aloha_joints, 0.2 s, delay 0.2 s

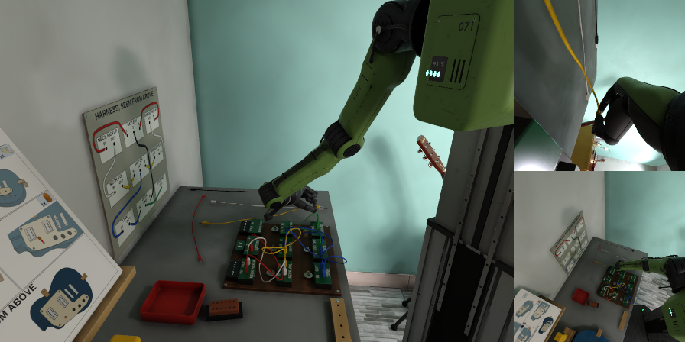R joints -6 31 51 -111 82, 53 -481 843, -79 34 -50, -46 -88 13, 0, tips 18 35 106, 19 55 108, 6 44 66, -10 42 59. Torso joints 884. Base. Camera 614 412 1412, -32 -87 -38, -94 35 -2
[-0.108, 0.545, 0.888, -1.943, 1.438, 0.00, 0.018, 0.035, 0.106, 0.019, 0.055, 0.108, 0.006, 0.044, 0.066, -0.010, 0.042, 0.059, 0.884, 0.000, 0.000, 0.000]

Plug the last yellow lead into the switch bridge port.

[-0.114, 0.551, 0.908, -1.973, 1.427, 0.00, 0.018, 0.035, 0.105, 0.019, 0.052, 0.106, 0.006, 0.044, 0.066, -0.010, 0.041, 0.060, 0.884, 0.000, 0.000, 0.000]
